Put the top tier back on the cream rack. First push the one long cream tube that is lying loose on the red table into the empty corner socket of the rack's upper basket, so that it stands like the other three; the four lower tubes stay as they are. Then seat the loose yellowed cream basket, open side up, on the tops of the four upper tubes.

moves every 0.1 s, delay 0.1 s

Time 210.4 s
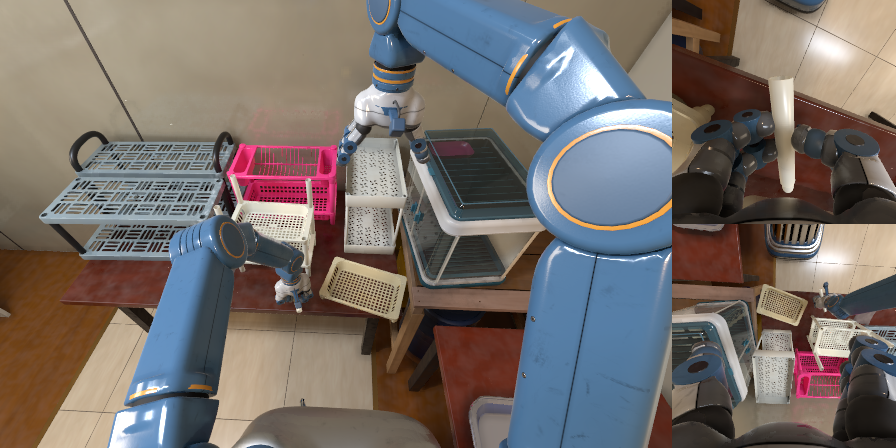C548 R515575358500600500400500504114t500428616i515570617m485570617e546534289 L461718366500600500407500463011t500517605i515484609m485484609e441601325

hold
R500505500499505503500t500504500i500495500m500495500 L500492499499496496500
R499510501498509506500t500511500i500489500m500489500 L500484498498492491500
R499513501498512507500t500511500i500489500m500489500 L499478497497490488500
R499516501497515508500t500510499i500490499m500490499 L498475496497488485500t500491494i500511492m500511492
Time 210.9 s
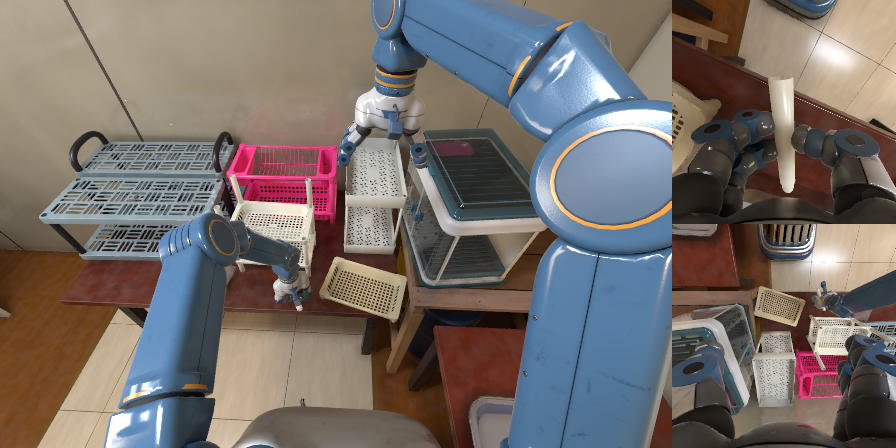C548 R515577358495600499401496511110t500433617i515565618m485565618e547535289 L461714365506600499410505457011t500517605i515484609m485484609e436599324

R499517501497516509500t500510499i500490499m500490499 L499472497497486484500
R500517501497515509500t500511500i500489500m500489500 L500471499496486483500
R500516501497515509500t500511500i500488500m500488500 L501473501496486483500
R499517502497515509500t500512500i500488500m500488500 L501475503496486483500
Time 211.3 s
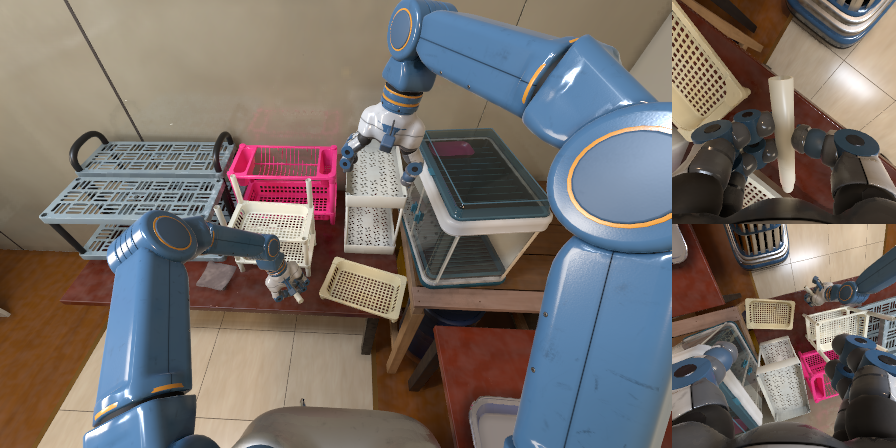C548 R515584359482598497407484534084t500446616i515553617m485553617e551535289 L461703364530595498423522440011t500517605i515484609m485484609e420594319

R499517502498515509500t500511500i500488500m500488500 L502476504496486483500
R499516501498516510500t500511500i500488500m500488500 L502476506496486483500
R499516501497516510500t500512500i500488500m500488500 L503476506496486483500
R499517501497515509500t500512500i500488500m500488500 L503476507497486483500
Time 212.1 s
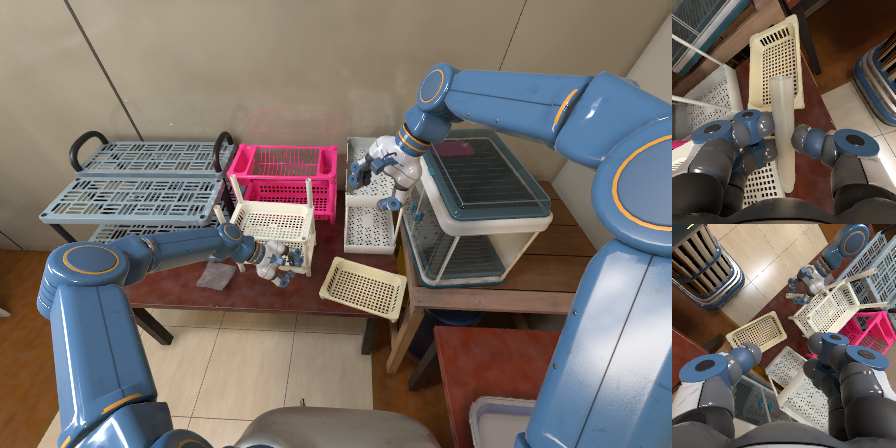C548 R514600361455589503441468574040t500468615i515531617m485531617e560536286 L463681370571569511474541413011t500517605i515484609m485484609e398599306

R499517502498515509500t500499501i500500501m500500501 L503476507497486483500
R499517501498516509500t500503499i500497499m500497499 L504477508496486483500
R499516501497516509500t500508497i500493498m500493498 L504476507496486483500
R499516501497515509500t500501500i500499500m500499500 L503476507497486483500
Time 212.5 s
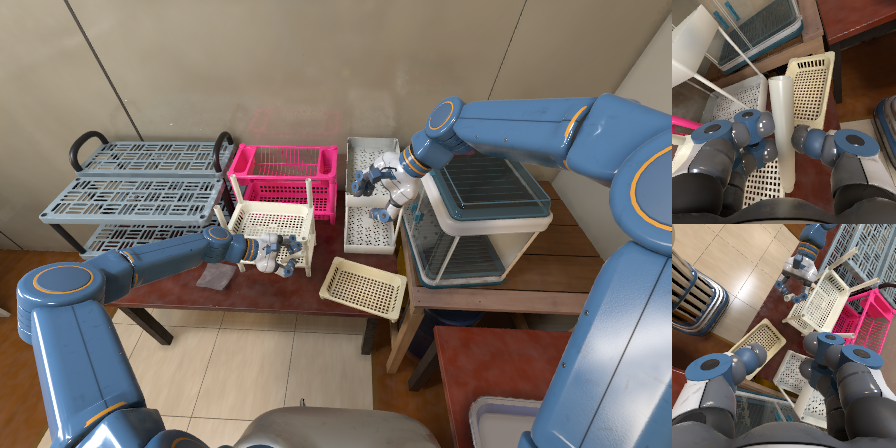C548 R513608362445583512465464587032t500472615i515527617m485527617e564536286 L465671373583551524504538408011t500517605i515484609m485484609e391604300

R499517501497515509500t500497502i500502501m500502501 L503476507497486483500
R499517501497515509500 L503477508497486484500
R499517501498515509500 L504478508497486484500
R499517501498515509500 L504480509497486483500
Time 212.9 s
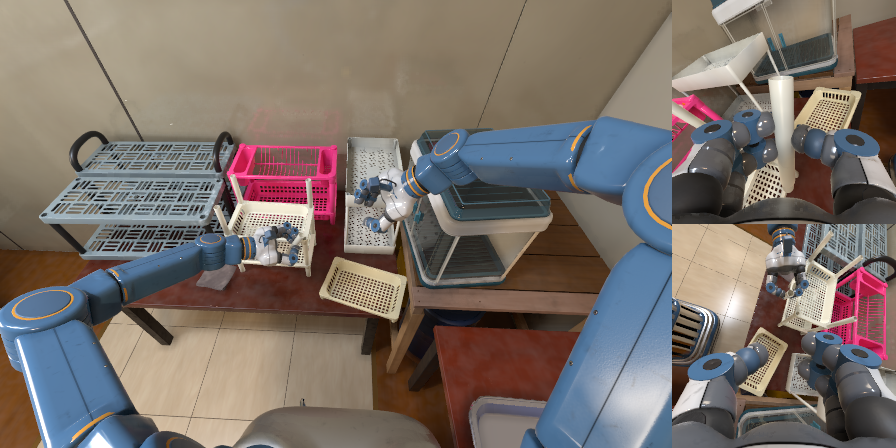C548 R513615362438575521491466594030t500473616i515526617m485526617e568538286 L466660377586531541532529410011t500517605i515484609m485484609e386610293

R499517501497515509500t500499500 L503482511497486483500
R499517501497516509500 L503485515497487484500
R499517501497516509500 L504492522497488485500
R499517501497515509500 L504498526497489487500
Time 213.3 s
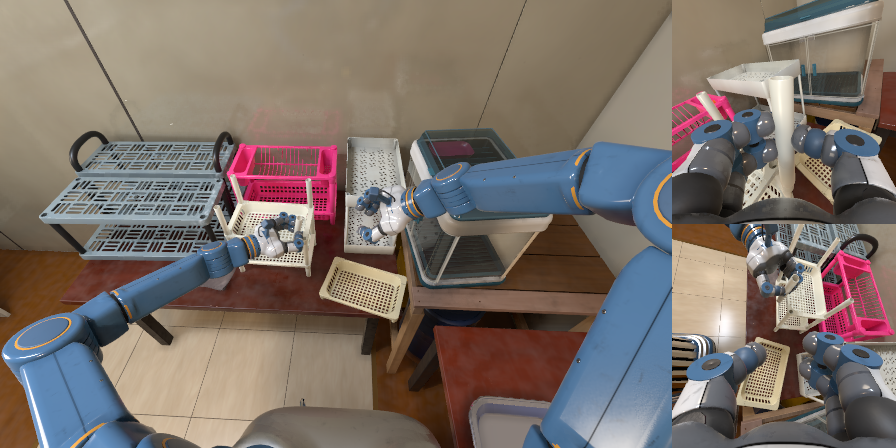C548 R512623363435568534518471594032t500472616i515527617m485527617e573542287 L468652382581512557556513418011t500517605i515484609m485484609e385623288

R498517502498515509500 L503503524498491490500
R498517501498515509500 L502506518499493493500
R499517500497515509500 L501508510499496496500
R499517501497515510500 L501509504
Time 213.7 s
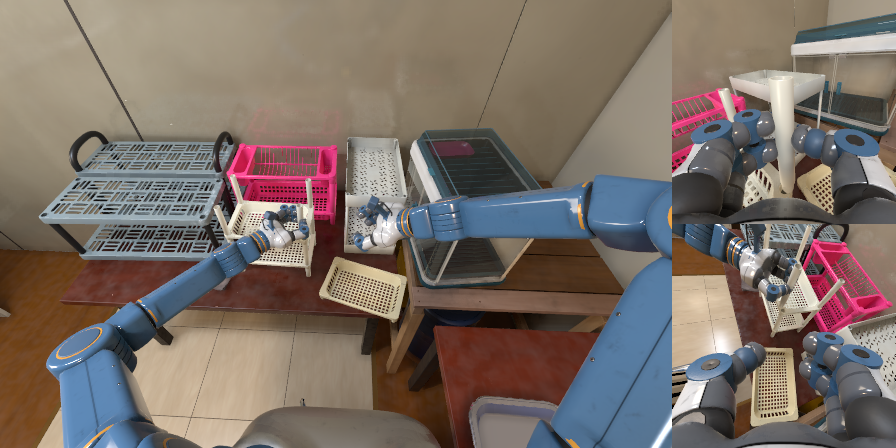C548 R511631364435560547543479588033t500471616i515527617m485527617e585552289 L469653392574502568568501426011t500517605i515484609m485484609e392635289

R499517501497515509500 L501506501
R499515502498515509500
R498512502499513508500
R499511501498511507500
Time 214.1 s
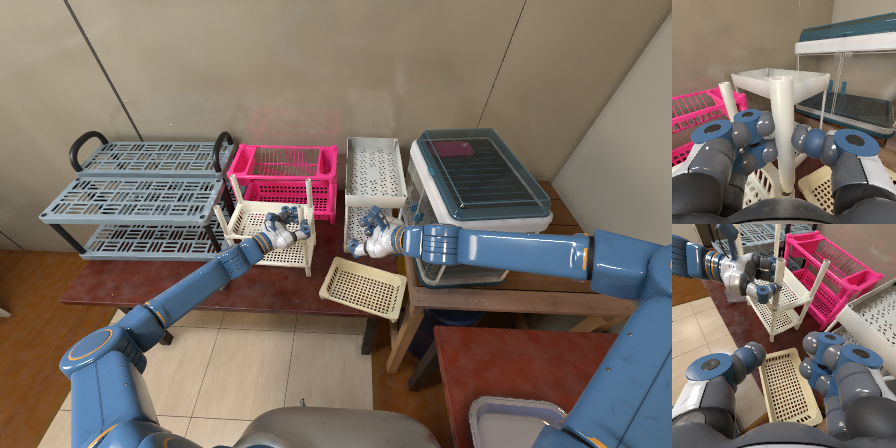C548 R511639364439554558564491576033t500471616i515527617m485527617e602581290 L469656394573502568569499427011t500517605i515484609m485484609e394637290

R499510501498509505500 Lt500491495i500512491
R499507501499507504500
R499505500500505503500
R500504499500504502500
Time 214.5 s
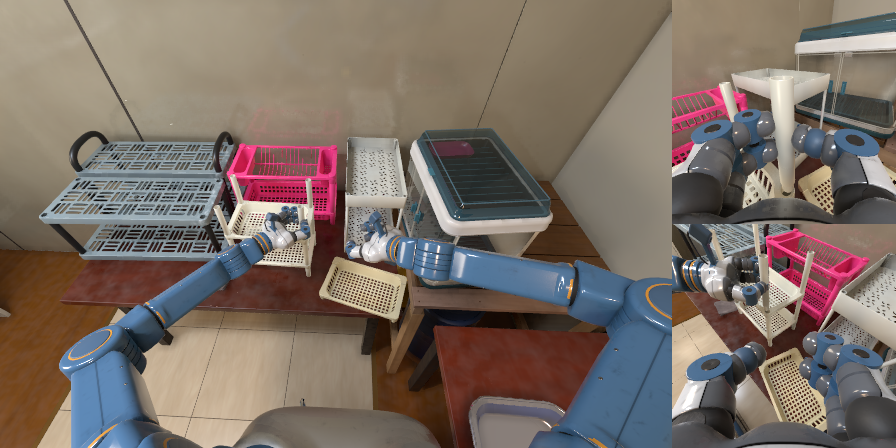C548 R510643365444551565575498566033t500471616i515527617m485527617e605598290 L469656393573502569569499427011t500518606i515484609m485484609e394637290

hold
hold
hold
L499502500501500500500
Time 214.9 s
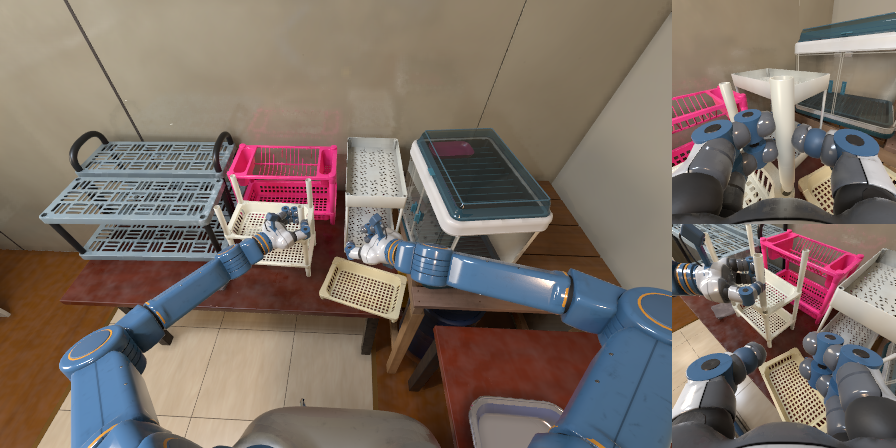C548 R511644365445550567578500563033t500471616i515527617m485527617e605602289 L469656394573502569569500427011t500518606i515485609m485484609e394637290

L499504501
L499504501501500499500
L500503500
L500502500
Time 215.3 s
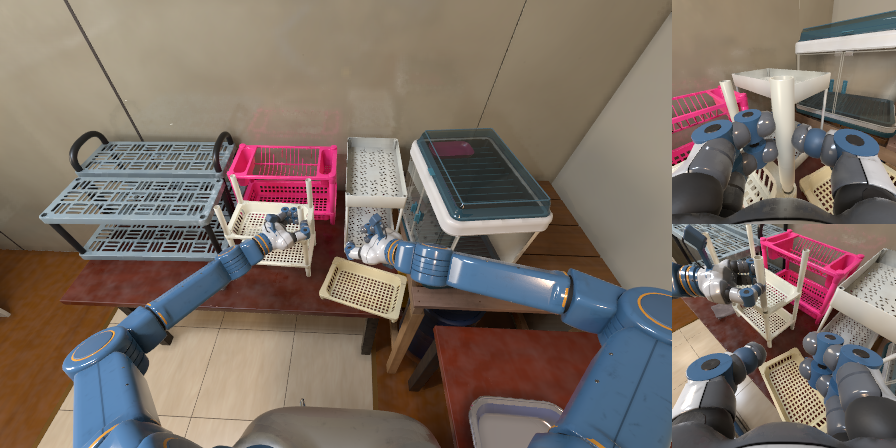C548 R510644365445550567577500563033t500471616i515527617m485527617e605602289 L469657394573500568568500427011t500518606i515485609m485484609e395639290

L500501500501500500500
hold
hold
hold
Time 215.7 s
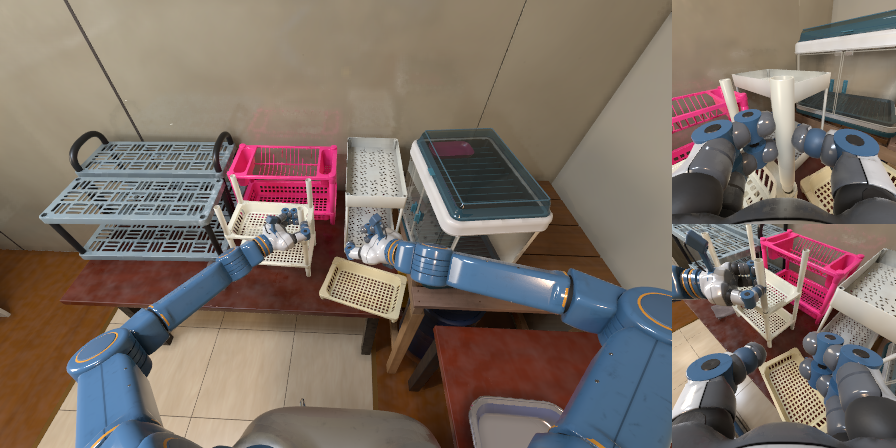C548 R510644365445550567577500563033t500471616i515527617m485527617e605602289 L469658394573499569569500427011t500518606i515485609m485484609e395640290

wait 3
L500500499
hold
L500501499
L500502500
L500503500
L500502499
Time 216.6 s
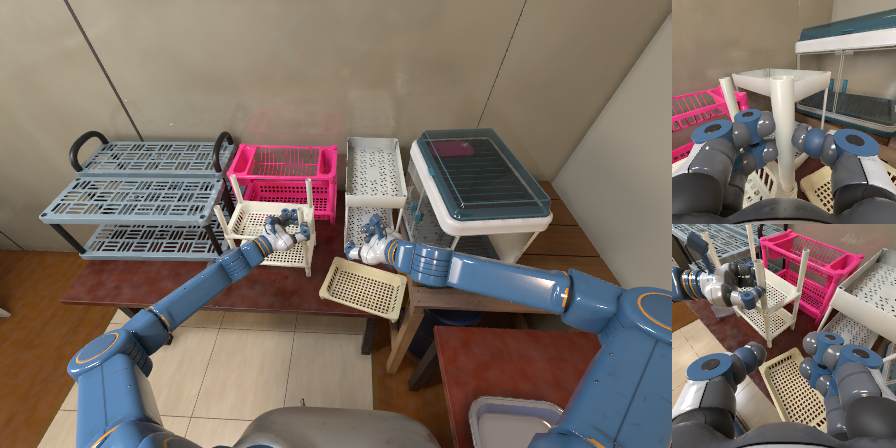C548 R510644365445550567577500563033t500471616i515527617m485527617e605602289 L469659394573499569569501427011t500518606i515485609m485484609e395640289

L500501499
hold
L500500500
hold
R498499501
R491498508e493503509
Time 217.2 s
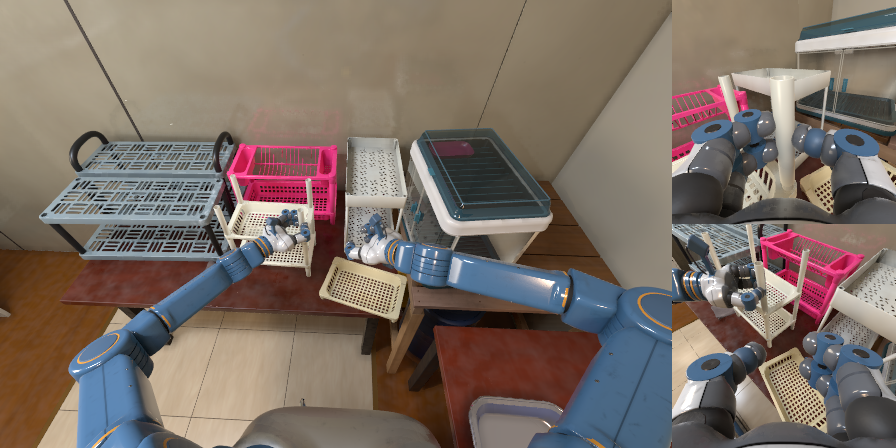C548 R510644365445550567577500563033t500471616i515527617m485527617e605602289 L469659394573499568568500427011t500518606i515485609m485484609e396641289

R483496516e485501518 L500500500499500500500
R476494523e479497524
R471493527e474497527 L500499500
R468493529e470497528
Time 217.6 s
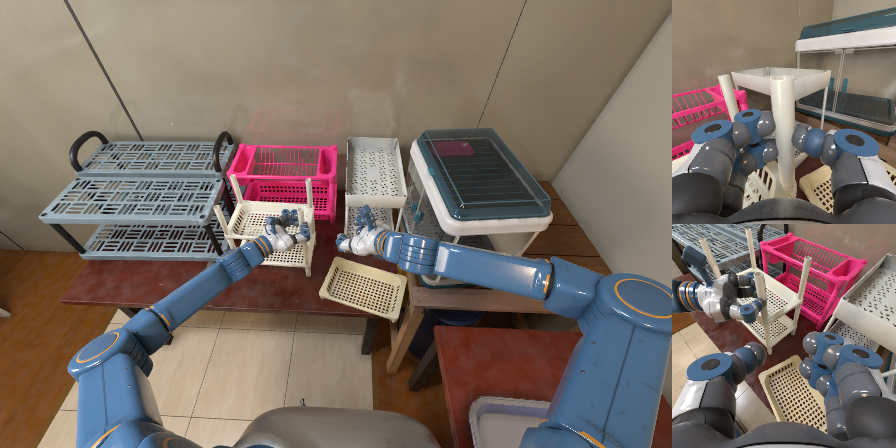C548 R504642372445550567577500563033t500471616i515527617m485527617e599602296 L469659394573500568568500427011t500518606i515485609m485484609e395640290

R467492530e465495528
R468492530e465493525
R469492529e465494522
R472493526e468497518 L500500500
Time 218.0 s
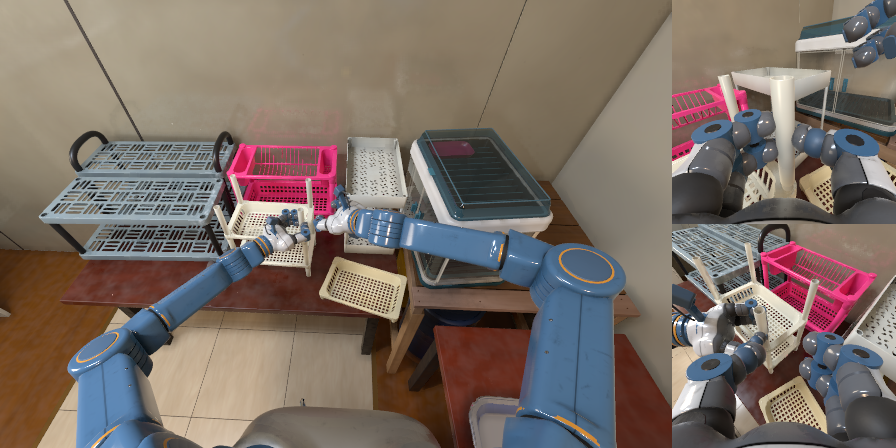C548 R489639385445550567577500563033t500471616i515527617m485527617e584599309 L469659394573500569569500427011t500518606i515485609m485484609e395640290

R475495523
R480499518
R486505513
R493508507
